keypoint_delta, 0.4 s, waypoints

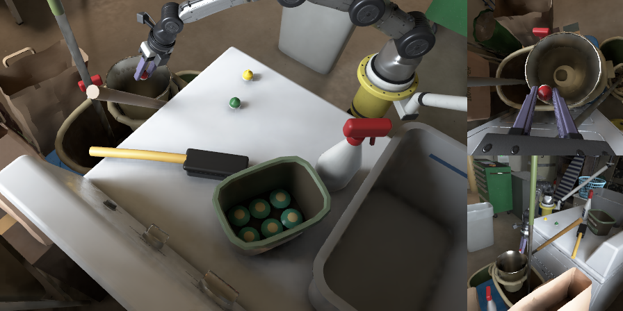R -224 804 741, -44 89 5, 71 32 62, 28. Camera 1637, 5 86 51, 100 -5 0

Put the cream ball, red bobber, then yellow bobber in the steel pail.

R485585535510502518468485484
